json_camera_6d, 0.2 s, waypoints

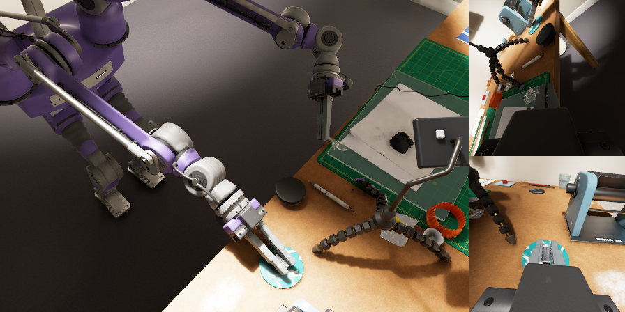R 101 215 751, 68 73 -8, -69 59 -42, 14. L 223 -52 945, -6 99 -12, -64 6 77, 1. Camera 762, 0 -59 -81
{"right": {"position": [0.101, 0.215, 0.751], "rotation": [0.263, -0.344, -0.902, -0.686, 0.590, -0.425], "gripper": 0.014}, "left": {"position": [0.223, -0.052, 0.945], "rotation": [-0.770, -0.123, -0.627, -0.636, 0.055, 0.770], "gripper": 0.001}}

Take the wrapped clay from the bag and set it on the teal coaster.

{"right": {"position": [0.102, 0.220, 0.754], "rotation": [0.262, -0.344, -0.902, -0.687, 0.590, -0.425], "gripper": 0.006}, "left": {"position": [0.222, -0.049, 0.947], "rotation": [-0.775, -0.118, -0.621, -0.629, 0.048, 0.776], "gripper": 0.000}}
